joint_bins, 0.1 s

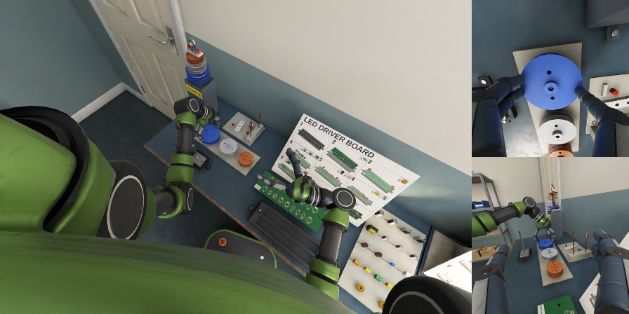R joints 4 -16 110 91 -102 4, 418 -12 221, 53 85 0, 85 -53 0, 126, tips 0 -75 146, 12 74 147, -12 74 147. L joints 19 11 91 31 -75 129, 570 329 52, 0 0 -100, 85 -52 0, 78, tips 0 47 145, 12 -48 146, -12 -48 146. Torso joints 662. Camera 92 21 848, 43 15 -89, 33 -94 0

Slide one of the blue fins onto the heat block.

128 128 128 128 128 128 255 128 128 128 128 128 128 128 128 128 128 129 134 127 122 132 127 128 128 128 128 128 128 128 128 128 128
